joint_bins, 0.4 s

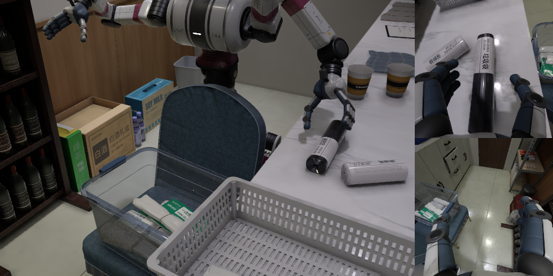R joints 146 111 78 136 84 64 -78, 489 -421 1101, 84 17 -52, 26 -96 9, 126, tips 0 -75 145, 23 74 147, 0 74 147, -23 74 147. L joints 150 9 -61 122 -64 57 118, 496 595 983, 72 21 -66, 0 -95 -31, 97, tips 0 60 146, 23 -54 147, 0 -54 147, -23 -54 147. Torso joints 146. Camera 1594 810 1554, -75 -42 -50, -48 87 -1

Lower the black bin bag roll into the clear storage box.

128 128 128 128 128 128 128 255 128 128 128 128 128 128 128 128 128 128 128 128 116 137 139 119 142 127 120 143 128 121 128 128 138 128 128 138 128 128 138 128 128
